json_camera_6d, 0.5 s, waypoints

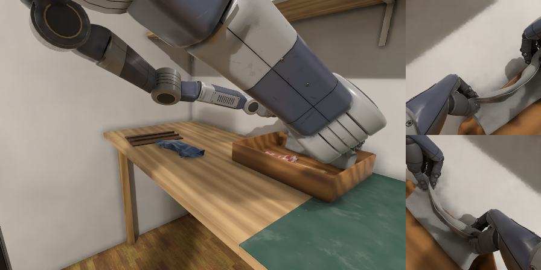R 468 36 724, 37 68 64, 54 -72 45, 0, tips 16 40 123, 22 55 125, 4 55 125, -13 50 122, -28 52 109. L 369 -32 872, 53 73 42, -76 63 -14, 0, tips 16 -38 126, 22 -53 126, 4 -51 127, -13 -47 122, -28 -49 109. Base. Camera 1070, 1 -96 -27
{"right": {"position": [0.468, 0.036, 0.724], "rotation": [-0.761, -0.180, 0.623, 0.536, -0.716, 0.448], "gripper": 0.000, "thumb": [0.016, 0.040, 0.123], "index": [0.022, 0.055, 0.125], "middle": [0.004, 0.055, 0.125], "ring": [-0.013, 0.050, 0.122], "little": [-0.028, 0.052, 0.109]}, "left": {"position": [0.369, -0.032, 0.872], "rotation": [0.370, 0.249, -0.895, -0.762, 0.633, -0.138], "gripper": 0.000, "thumb": [0.016, -0.038, 0.126], "index": [0.022, -0.053, 0.126], "middle": [0.004, -0.051, 0.127], "ring": [-0.013, -0.047, 0.122], "little": [-0.028, -0.049, 0.109]}, "base": [0.000, 0.000, 0.000]}

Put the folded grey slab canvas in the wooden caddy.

{"right": {"position": [0.436, 0.057, 0.705], "rotation": [-0.760, -0.177, 0.625, 0.561, -0.664, 0.495], "gripper": 0.000, "thumb": [0.016, 0.048, 0.120], "index": [0.021, 0.048, 0.123], "middle": [0.004, 0.053, 0.124], "ring": [-0.013, 0.051, 0.122], "little": [-0.028, 0.052, 0.109]}, "left": {"position": [0.335, -0.006, 0.854], "rotation": [0.365, 0.244, -0.898, -0.803, 0.570, -0.172], "gripper": 0.000, "thumb": [0.016, -0.057, 0.119], "index": [0.020, -0.043, 0.123], "middle": [0.004, -0.045, 0.124], "ring": [-0.013, -0.047, 0.122], "little": [-0.028, -0.050, 0.109]}, "base": [0.000, 0.000, 0.000]}
